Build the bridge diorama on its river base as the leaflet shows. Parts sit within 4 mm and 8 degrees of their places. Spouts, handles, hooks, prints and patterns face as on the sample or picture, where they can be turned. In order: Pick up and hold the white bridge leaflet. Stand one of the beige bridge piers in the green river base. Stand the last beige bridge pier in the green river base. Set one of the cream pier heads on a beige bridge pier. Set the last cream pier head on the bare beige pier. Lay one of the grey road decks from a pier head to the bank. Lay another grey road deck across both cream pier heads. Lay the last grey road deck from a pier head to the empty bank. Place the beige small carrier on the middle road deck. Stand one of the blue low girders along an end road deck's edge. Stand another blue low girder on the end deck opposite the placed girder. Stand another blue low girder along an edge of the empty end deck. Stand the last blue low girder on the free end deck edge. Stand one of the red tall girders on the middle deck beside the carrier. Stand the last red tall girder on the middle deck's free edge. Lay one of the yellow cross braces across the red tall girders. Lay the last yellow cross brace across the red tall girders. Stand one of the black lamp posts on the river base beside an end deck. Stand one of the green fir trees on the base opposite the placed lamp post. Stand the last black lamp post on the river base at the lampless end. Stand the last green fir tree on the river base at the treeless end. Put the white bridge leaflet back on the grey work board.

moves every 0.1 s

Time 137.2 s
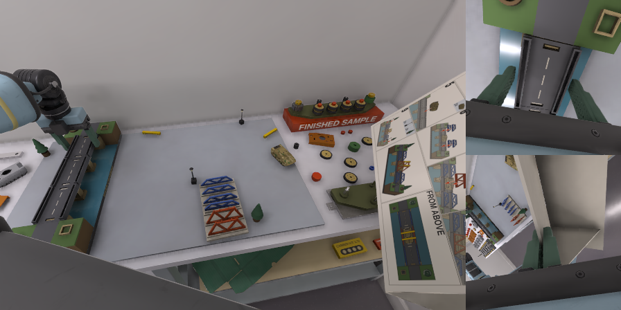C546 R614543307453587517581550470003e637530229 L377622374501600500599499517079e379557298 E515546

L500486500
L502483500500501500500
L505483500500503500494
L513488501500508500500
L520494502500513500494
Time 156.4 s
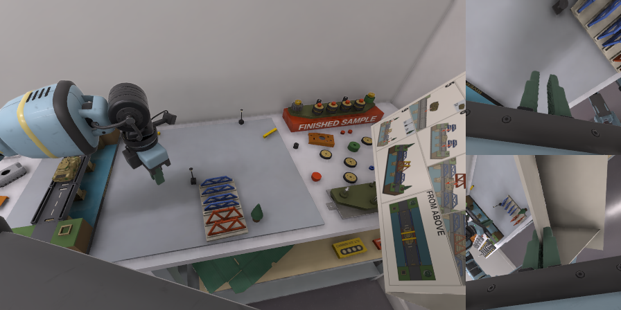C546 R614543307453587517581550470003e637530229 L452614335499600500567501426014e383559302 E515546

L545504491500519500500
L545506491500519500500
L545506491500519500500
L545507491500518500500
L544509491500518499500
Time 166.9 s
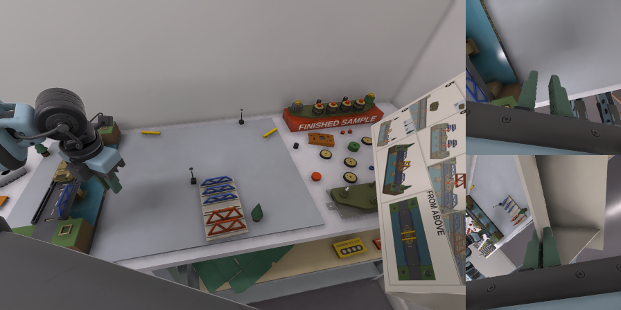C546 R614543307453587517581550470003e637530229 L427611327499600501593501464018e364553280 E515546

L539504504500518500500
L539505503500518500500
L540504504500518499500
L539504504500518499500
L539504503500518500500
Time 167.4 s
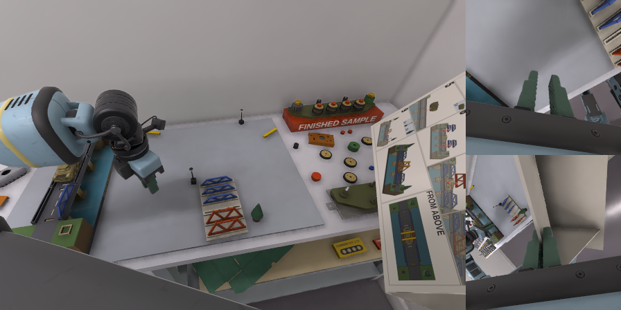C546 R614543307453587517581550470003e637530229 L449614329500600500575500434018e377559297 E515546

L540504503501518500500
L540504504501518500500
L539505504500518500500
L539505504500518500500e534504521
L540505504500518499500e535502519
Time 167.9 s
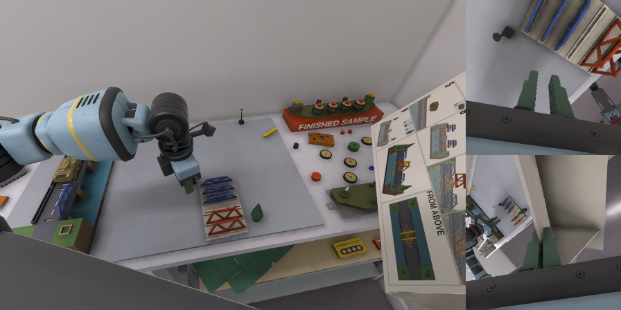C546 R614543307453587517581550470003e637530229 L471616332500600500548501412018e396563310 E515546

L540505504500517499500
L538509503500517500500
L534512503500516500500
L523513502500511500500
L512512501501505499500
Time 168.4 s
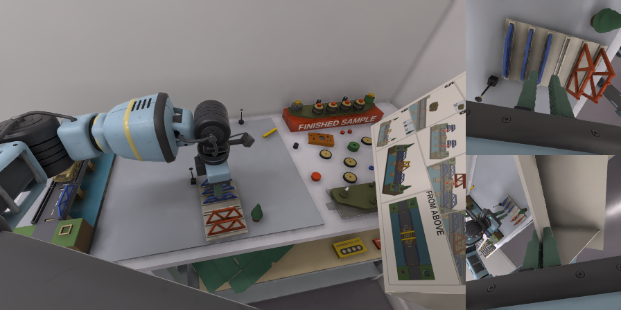C546 R614543307453587517581550470003e637530229 L488622333500600500523500403018e413567317 E515546

L505507500501502499500
L501502500
hold
hold
L500506501
L499512501
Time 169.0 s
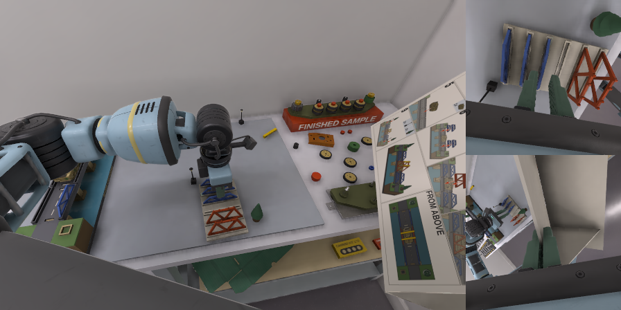C546 R614543307453587517581550470003e637530229 L489624334500600501522500402018e415568317 E515546

L499517501499500500500
L500519501
L500516501
L500511500
L500505500
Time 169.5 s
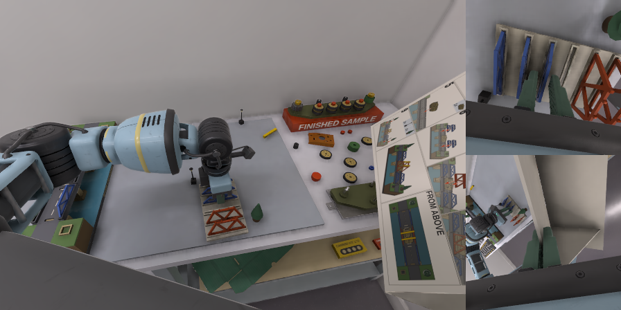C546 R614543307453587517581550470003e637530229 L489633334500600500522499402018e415572316 E515546

hold
hold
L500500500500500500494
hold
L500500500500500500496
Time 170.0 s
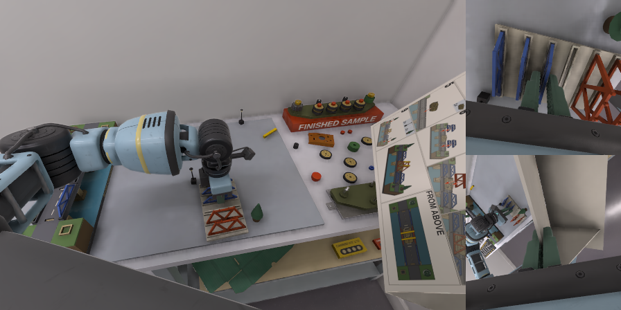C546 R614543307453587517581550470003e637530229 L489633334500600500522500402006e415572316 E515546

hold
L500500500500500500497
hold
hold
hold
hold
L500500500500500500504
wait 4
L500493500
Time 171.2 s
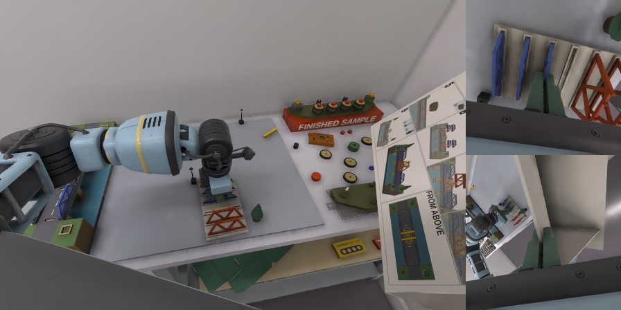C546 R614543307453587517581550470003e637530229 L489633334500600500522500402003e415572316 E515546

L499485500
L496478500500498500500
L491474498500496501500
L477476497500491501500
L464481496500486500500
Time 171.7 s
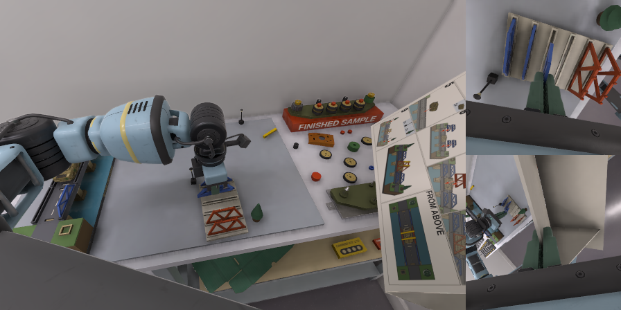C546 R614543307453587517581550470003e637530229 L484622333500600500529500404003e410567316 E515546

L456487495499483500500
L454491494499482500500
L455493495500482500500
L456494495500482500500
L455494495499482501500
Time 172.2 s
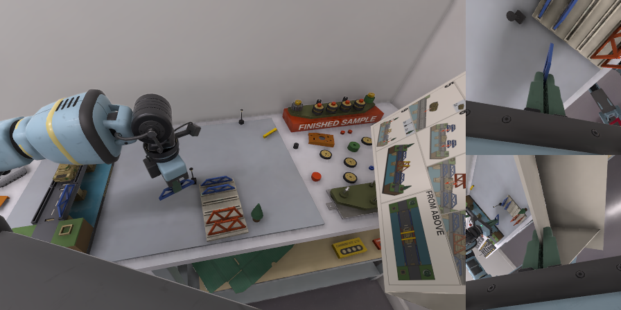C546 R614543307453587517581550470003e637530229 L459616331500600500560500420003e387563305 E515546

L454494495499482501500e465486473
L455494495500482500500
L456494495500483500500
L455494495499483500500
L455494495499482500500
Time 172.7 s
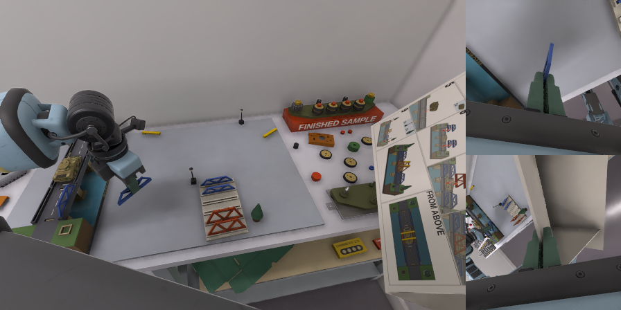C546 R614543307453587517581550470003e637530229 L434613327500600500583500444003e369556287 E515546

L455494496500482500500
L455493496500482500500
L455494495500482501500
L455494495500482501500
L455494496500482500500
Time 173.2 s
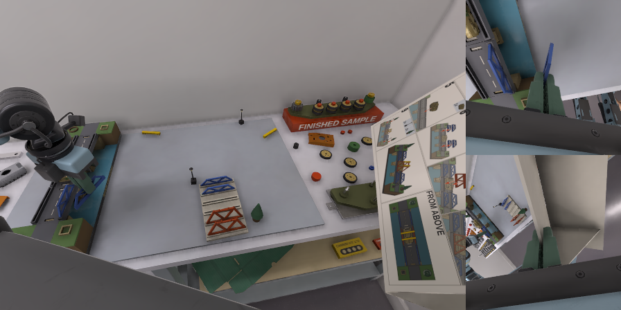C546 R614543307453587517581550470003e637530229 L409609324500600500597500476003e358548268 E515546

L455494496500482500500
L455496495500482501500
L456499495500483500500e494493472
L459505496500484500500
L465512497500486500500
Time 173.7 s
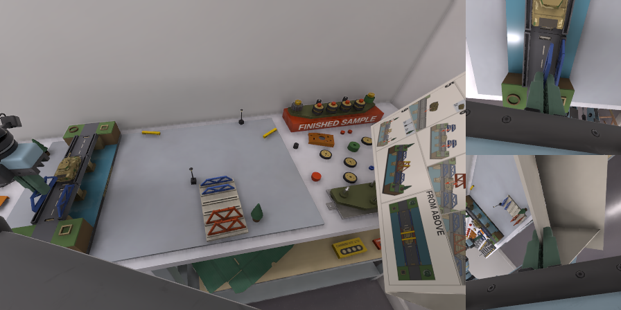C546 R614543307453587517581550470003e637530229 L384608322500600500600500510003e354542252 E515546

L478516497499492501500
L491514499500497501500
L498509500
L500503500500499500500
L500500500
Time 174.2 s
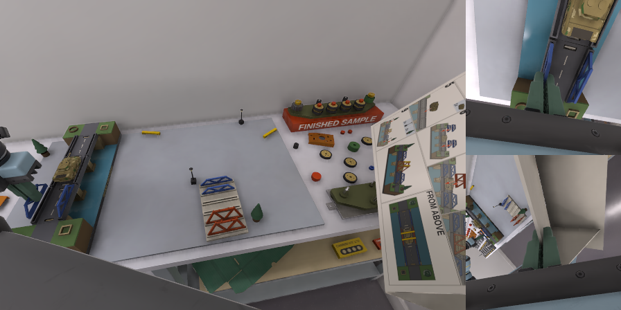C546 R614543307453587517581550470003e637530229 L378614321499600500598501518003e354542251 E515546

hold
L500500500501501500500
L500502502504501501500
L501504503506501501500
L501504501505501501500
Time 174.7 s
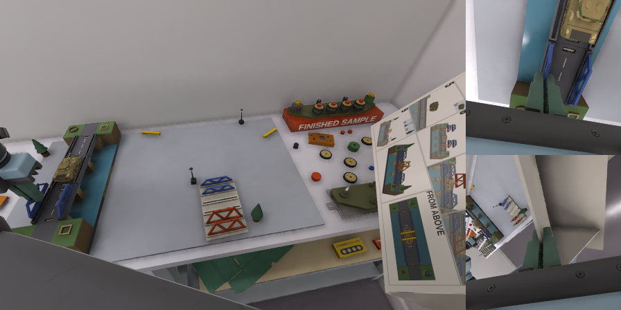C546 R614543307453587517581550470003e637530229 L378614322499600505599501517003e354541249 E515546

L500504499
L501503497
L502502496499500499500
L501503497497500499500
L499505499494500499500
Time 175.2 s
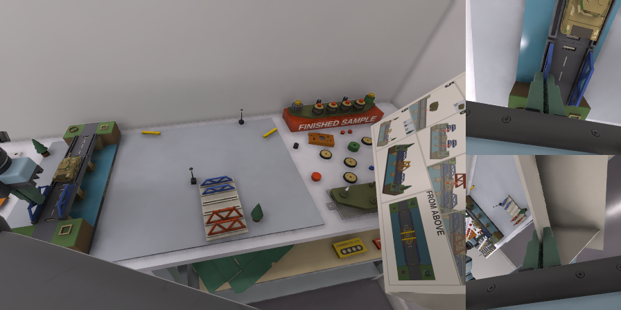C546 R614543307453587517581550470003e637530229 L379616321499600505599500516003e354541249 E515546

L499504501
L499503501
hold
hold
L500506500
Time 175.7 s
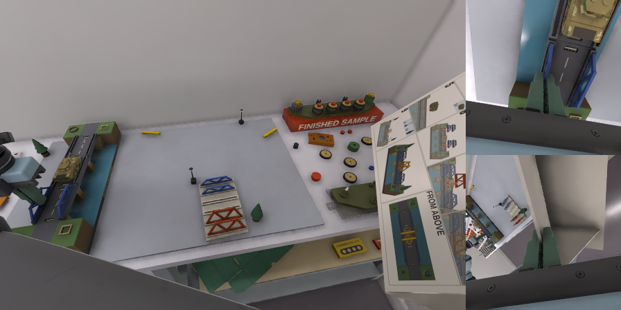C546 R614543307453587517581550470003e637530229 L379617321499600501599500516003e354542251 E515546

L500509500
L499507500
hold
hold
hold
L500503500
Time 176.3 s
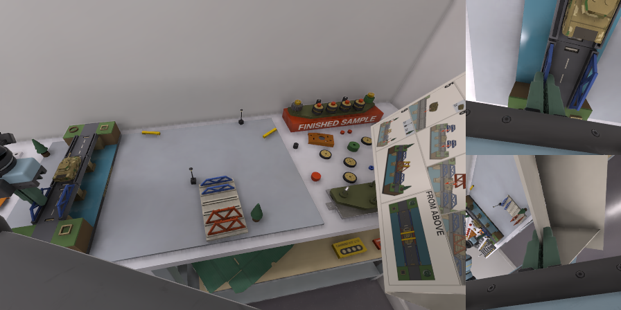C546 R614543307453587517581550470003e637530229 L378618321499600501599501516003e354542252 E515546

L500501500500500500511
L500500500
hold
hold
L500499501
L500493501
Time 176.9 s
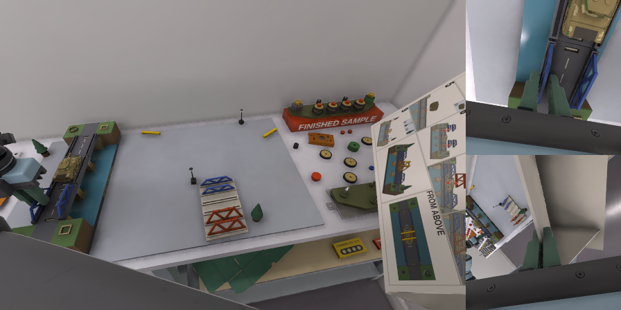C546 R614543307453587517581550470003e637530229 L379618321499600501599501516014e354542251 E515546

L500486500
L500481499
L503480500500502500500
L514485503500506500500
L526492505500511500504
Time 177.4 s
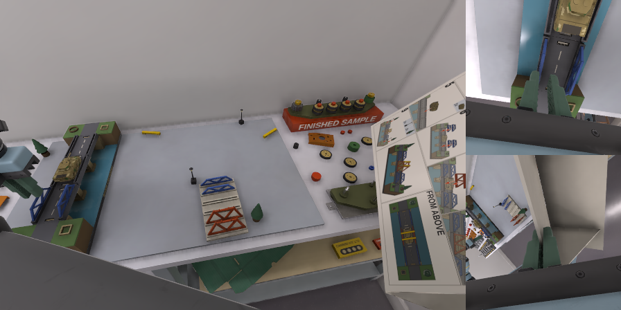C546 R614543307453587517581550470003e637530229 L382609321499600501599500512014e354541251 E515546

L536498506500515500500
L543502507500517500500
L546504508500518500500
L545504508500518500500
L545504508500518500500
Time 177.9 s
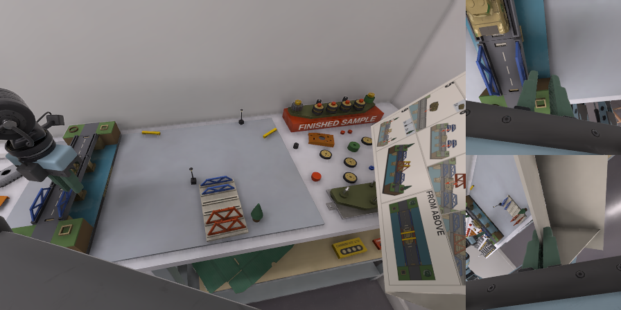C546 R614543307453587517581550470003e637530229 L404609326499600501598501481018e357547266 E515546

L545504508500518500500
L545505508500518500500
L545504508500518499500e519512535
L545504508500518499500e522510535
L545504508500518500500e524510535
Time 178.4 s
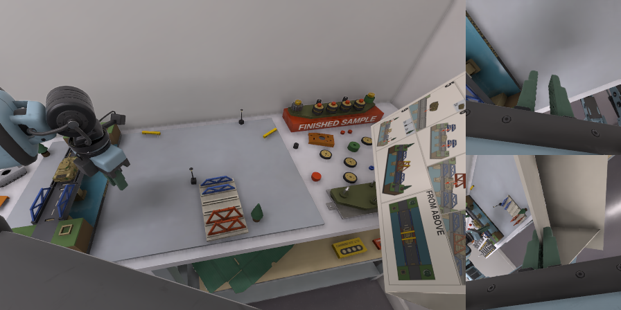C546 R614543307453587517581550470003e637530229 L430612331500600501585500448018e368555286 E515546

L545505507500518500500e527512534
L545505508500518500500
L544504509501518500500
L544504508501518500500
L545504507500518500500
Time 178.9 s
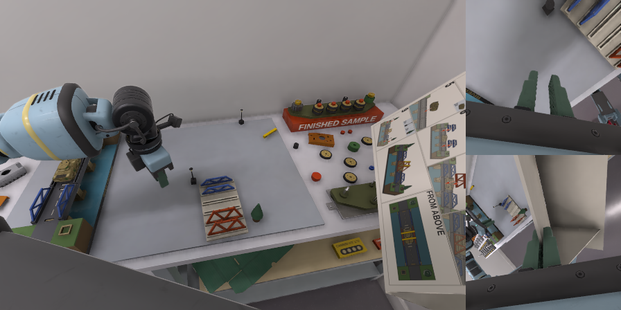C546 R614543307453587517581550470003e637530229 L455615335500600501562501422018e385561303 E515546

L545505508500518500500
L545506508500518500500
L544506508500518499500
L543508508501517499500
L539511507501515500500e536503513
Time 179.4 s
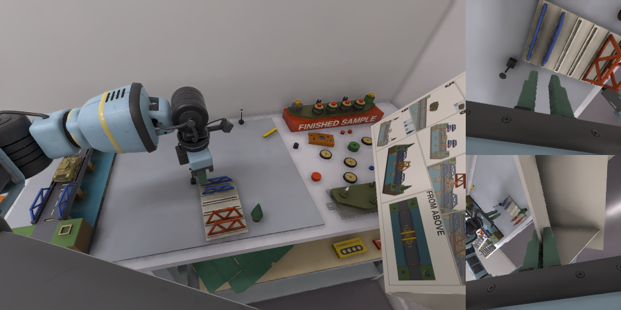C546 R614543307453587517581550470003e637530229 L479618340500600500532500405018e407565315 E515546

L527513505500511500500
L514512503500506500500
L504508500
hold
hold
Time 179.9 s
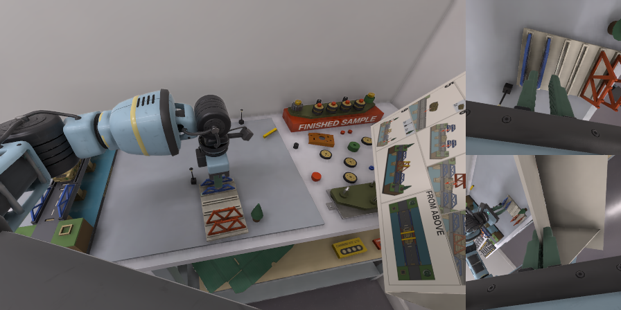C546 R614543307453587517581550470003e637530229 L487623341500600500522500402018e415567317 E515546

L500500500
L500501500
L500505501
L500511501
L500517501500500499500
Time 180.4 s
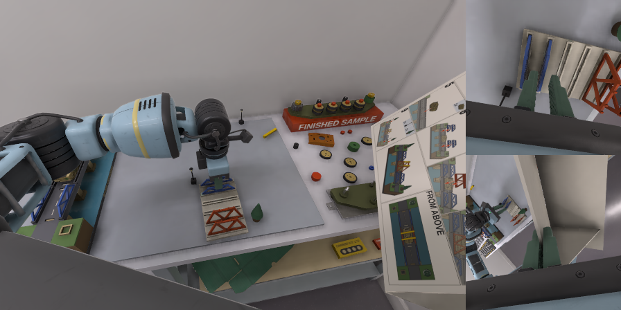C546 R614543307453587517581550470003e637530229 L487626342500600500522500402018e415568317 E515546

L501521500
L500518500
L500511500
L500505500
hold
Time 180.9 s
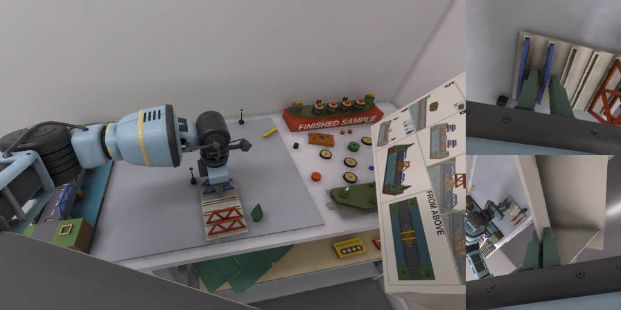C546 R614543307453587517581550470003e637530229 L487633342501600500522500402018e415571316 E515546

hold
L500500500500500500494
hold
L500500500500500500496
hold
L500500500500500500497
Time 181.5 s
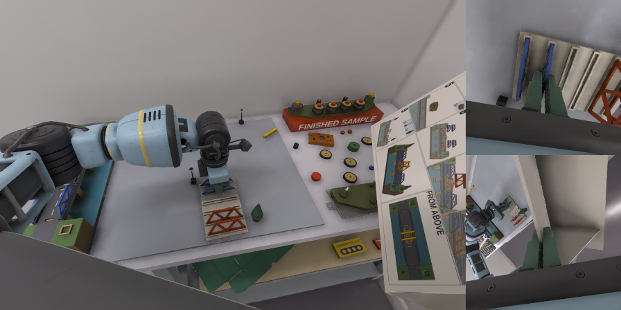C546 R614543307453587517581550470003e637530229 L487633342501600500522500402007e415571316 E515546

hold
hold
hold
L500493500500500500497
L499486499
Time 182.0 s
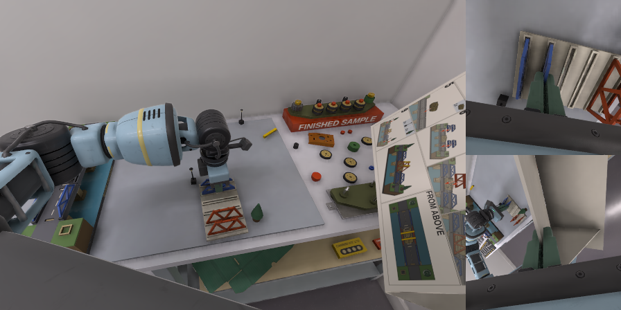C546 R614543307453587517581550470003e637530229 L487631342501600500522500402003e415571316 E515546

L494484498500498500500
L487486496500495500504
L474488492500491500500
L461489488499486500500
L453491486499484500500
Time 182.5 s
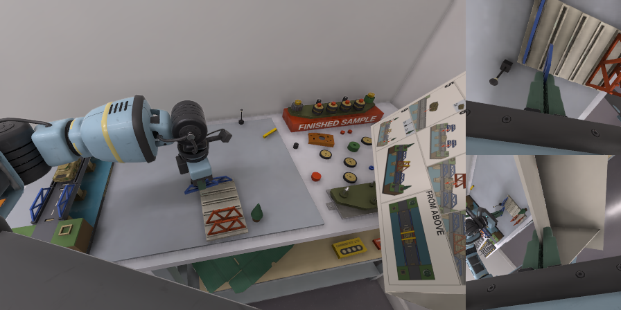C546 R614543307453587517581550470003e637530229 L474624337501600500538500408003e404568313 E515546

L451493485499483500500
L451495486499482500500
L451495487499482501500
L452495491499482501500
L453494495500482500500
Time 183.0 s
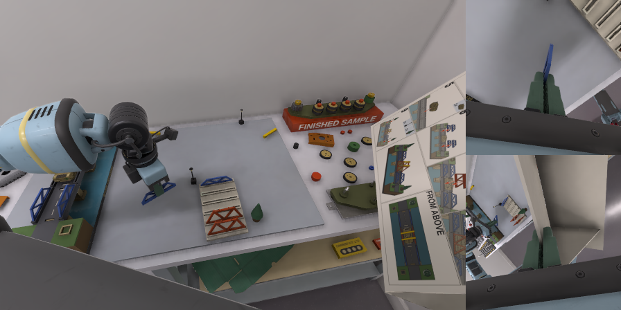C546 R614543307453587517581550470003e637530229 L447621331501600500567500426003e380563299 E515546

L454494499500482500500
L455494504500483500500
L456495509499483500500
L457495514499482500500
L459494519500482500500
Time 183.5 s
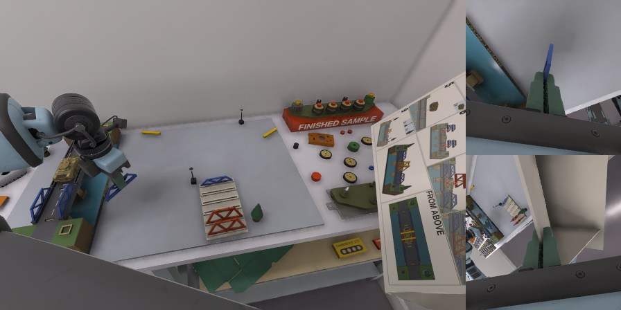C546 R614543307453587517581550470003e637530229 L422617335501600500588499453003e367556284 E515546

L461494524500482501500
L463494530500482501500
L464494535500482501500e502496504
L466494538501483500500
L467494541501484500500
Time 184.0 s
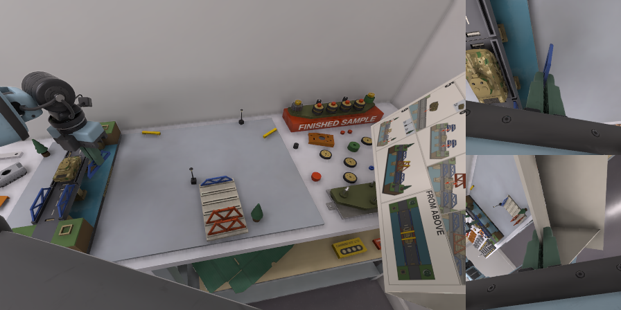C546 R614543307453587517581550470003e637530229 L402614353501600500599499485003e366554284 E515546

L468495542500484501500
L469495542500484501500
L471498540501484501500
L473501536501486501500
L481505526501490501500
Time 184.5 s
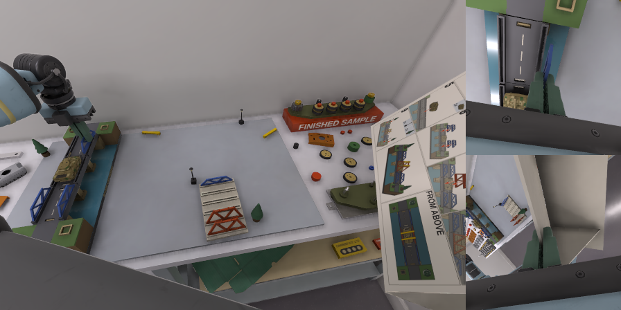C546 R614543307453587517581550470003e637530229 L385613373501600500599499514003e376556296 E515546

L490507515501494501500
L496505506
hold
L500500500
hold
L501500500499500500500
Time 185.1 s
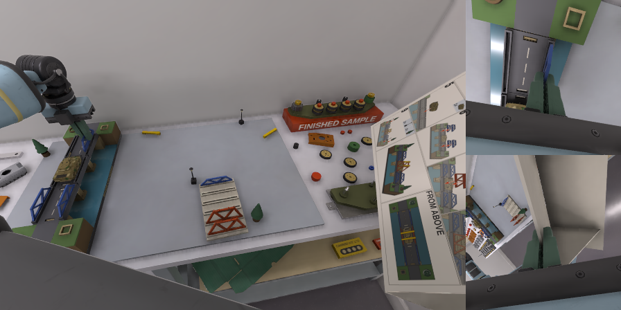C546 R614543307453587517581550470003e637530229 L383615376500600501598500518003e379557299 E515546

L501501498497500500500
L501503497495500500500
L501504498
L500504500
L498503502
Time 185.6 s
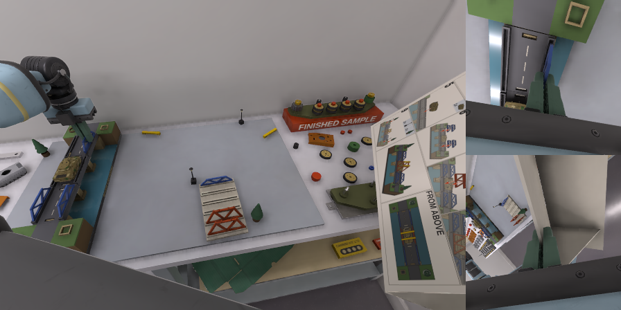C546 R614543307453587517581550470003e637530229 L384616375500600496598501518003e381558301 E515546

L497503504
L499504504502499500500
L501504501505499501500
L501504499505500501500
L500503499
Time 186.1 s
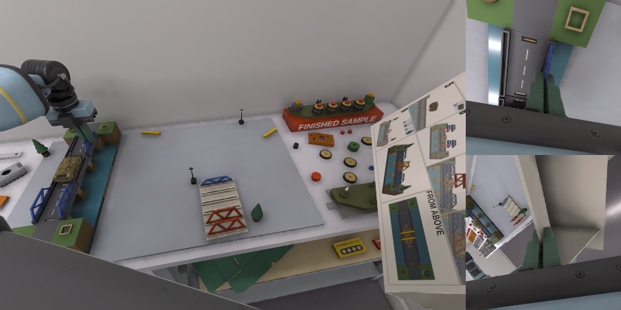C546 R614543307453587517581550470003e637530229 L384618376499600501598501518003e380558300 E515546

L500502499
hold
hold
hold
L500505500
L500509500
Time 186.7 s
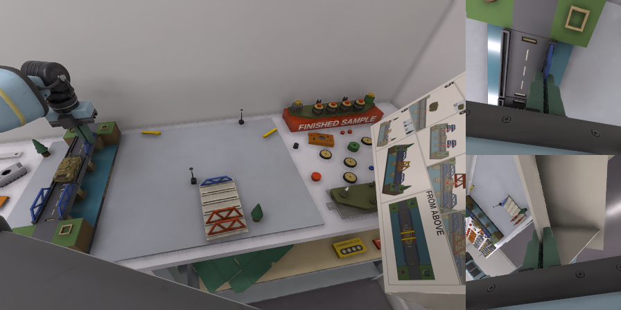C546 R614543307453587517581550470003e637530229 L384618376499600501598501518003e380559299 E515546

hold
L500507500
hold
hold
L500504500
L500501500499500500511
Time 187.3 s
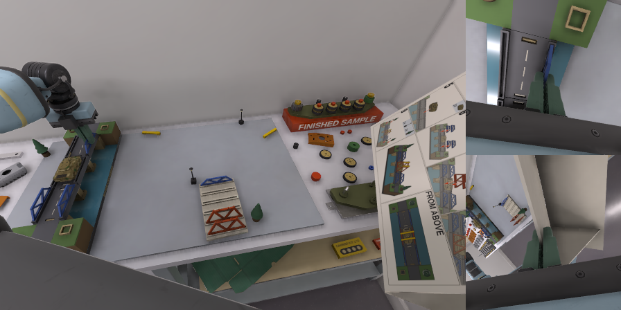C546 R614543307453587517581550470003e637530229 L383619376499600501598501518003e380559299 E515546

hold
L500500500
hold
L500498500
L500492500
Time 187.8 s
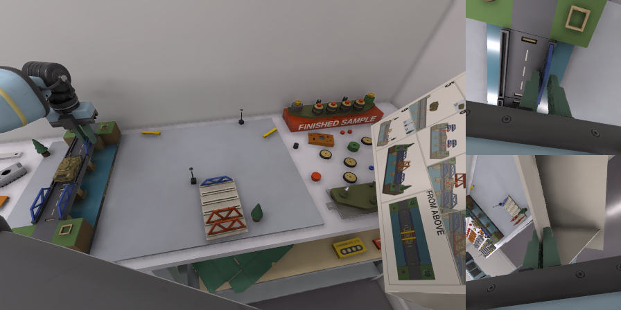C546 R614543307453587517581550470003e637530229 L384618376499600500598501518014e380559299 E515546

L500486500
L500481500
L504480499500502500500
L514485496500507500500
L525493493500511500504
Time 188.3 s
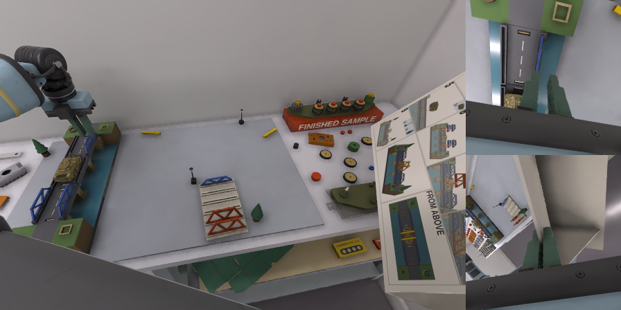C546 R614543307453587517581550470003e637530229 L388609375499600501599501511014e379556299 E515546

L534498490500514500500
L540501488500517499500
L542504488500518499500e501500502
L542505488499518500500e504500504
L543504488499518500500e506502506
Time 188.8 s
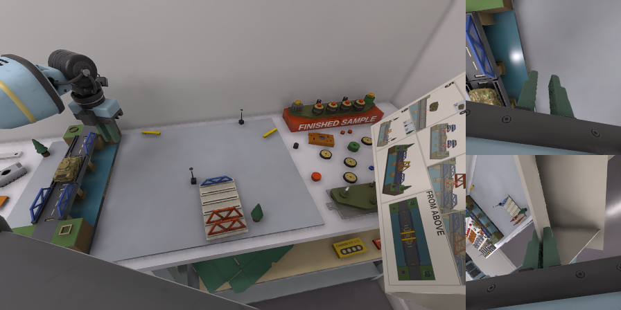C546 R614543307453587517581550470003e637530229 L410610369499600501598501479018e379556299 E515546

L543504488500519499500
L542504488500519499500
L542504489500518500500
L542505489500518500500
L542505488500518499500
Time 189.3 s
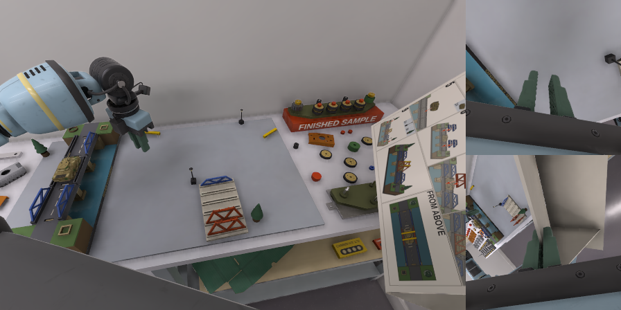C546 R614543307453587517581550470003e637530229 L434612363500600501584500446018e384558303 E515546

L541504488499518500500
L541504488499518500500
L542504488500518500500
L542505488500518500500
L542505488500518500500e523502513
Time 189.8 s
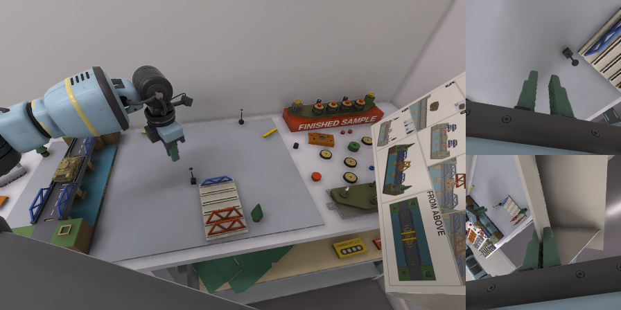C546 R614543307453587517581550470003e637530229 L457615356500600500560500420018e395561310 E515546

L541504489500518499500
L542504489500518499500
L542506489500518500500
L540508489500517500500
L536511490500516500500
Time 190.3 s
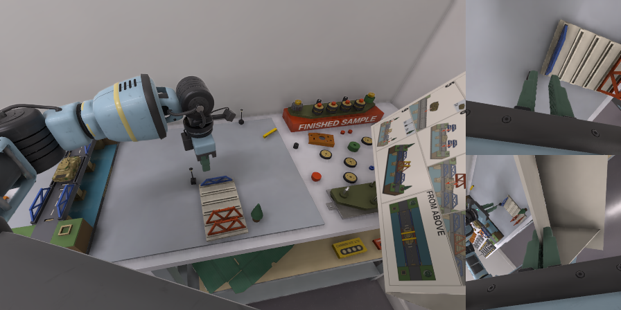C546 R614543307453587517581550470003e637530229 L480619350500600500530500405018e410564317 E515546

L525513493500511500500
L513512497500506500500
L504507499
L501503499
hold
hold
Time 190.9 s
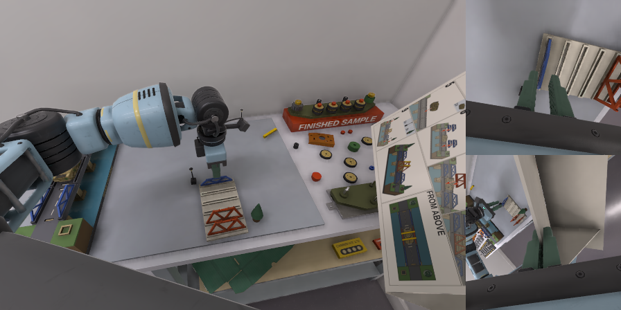C546 R614543307453587517581550470003e637530229 L486623349500600499522500402018e416566318 E515546

L500505499
L499511499
L499518500
L500520501501499499500
L501517500
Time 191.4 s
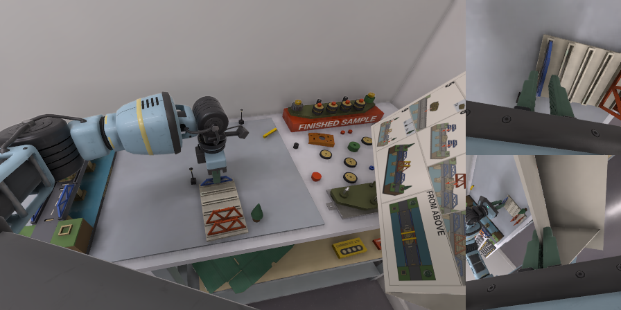C546 R614543307453587517581550470003e637530229 L485630349500600500522500403018e416569317 E515546

L500511500
L500505500
hold
L500500500
L500500500500500500494
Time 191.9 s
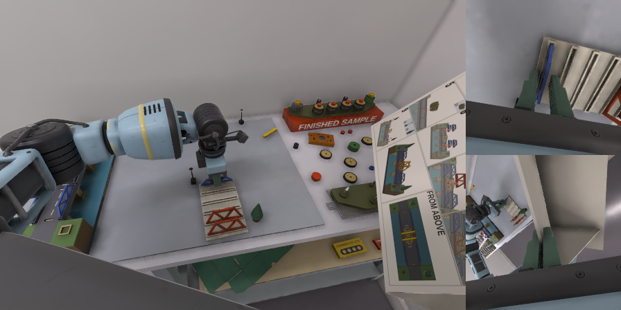C546 R614543307453587517581550470003e637530229 L486633349501600500523500403018e416571317 E515546

hold
L500500499500500500495
L500500499500500500496
hold
L500500500500500500497
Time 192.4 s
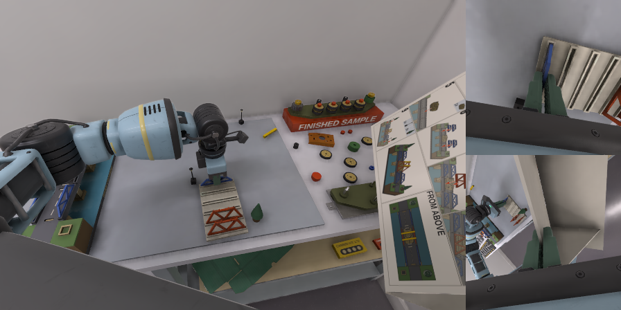C546 R614543307453587517581550470003e637530229 L486633349501600500523500403004e416571317 E515546

hold
hold
hold
hold
L500500500500500500504
L500496500
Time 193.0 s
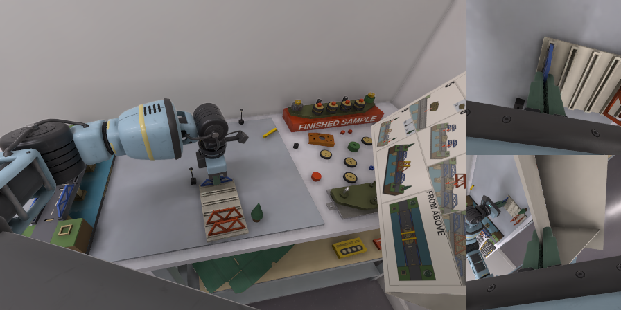C546 R614543307453587517581550470003e637530229 L486633349501600500523500403003e416571317 E515546

L499489500
L498479501
L497468501
L488464502500496500500
L474469505500490501500
